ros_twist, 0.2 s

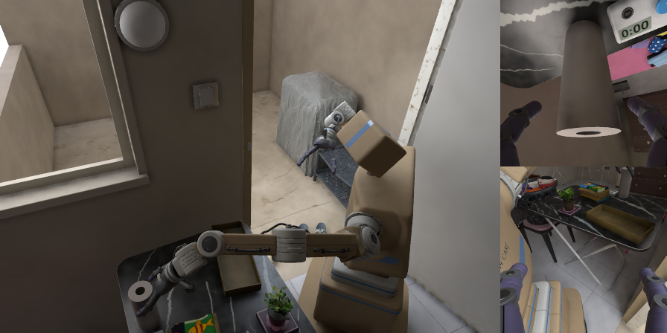R 289 -80 887, 6 88 -47, 99 -13 -10, 126, tips 0 -74 146, 0 74 147. L 625 638 811, 61 21 -76, -32 95 0, 101, tips 0 60 146, 0 -58 147. Camera 122 1077 1742, 29 -74 -60, -93 -38 1

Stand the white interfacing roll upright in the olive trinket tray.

right_twist: {linear: {x: -0.002, y: 0.000, z: 0.001}, angular: {x: 0.00, y: 0.00, z: 0.00}}
right_gripper: {position: 0.126}
right_thumb: {thumb_x: 0.000, thumb_y: 0.000, thumb_z: 0.000}
right_index: {index_x: 0.000, index_y: 0.000, index_z: 0.000}
left_twist: {linear: {x: 0.025, y: 0.007, z: -0.040}, angular: {x: 0.00, y: 0.00, z: 0.00}}
left_gripper: {position: 0.087}
left_thumb: {thumb_x: 0.000, thumb_y: -0.016, thumb_z: 0.001}
left_index: {index_x: 0.000, index_y: 0.033, index_z: 0.001}
